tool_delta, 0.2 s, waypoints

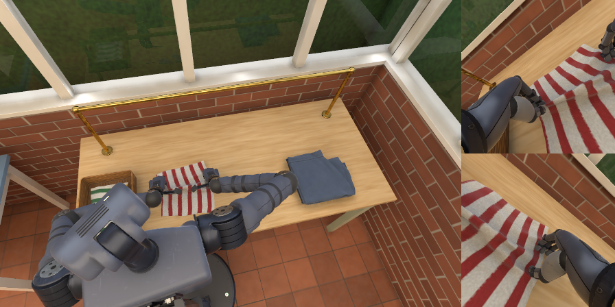R -83 1251 543, -8 100 1, -28 -4 96, 37, tips 15 22 124, 21 74 125, 4 75 125, -13 76 122, -28 78 109. L -285 1215 489, 5 100 8, 21 7 -97, 0, tips 15 -36 125, 20 -49 125, 4 -50 125, -13 -47 122, -28 -49 110. Base. Camera 1273, 3 87 50, 100 -3 0

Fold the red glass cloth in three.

R499500506500500500504t500496500i499501500m500500500r500500500 L500500500t503474489i499514494m501506497r500500500l500500500 B500500500
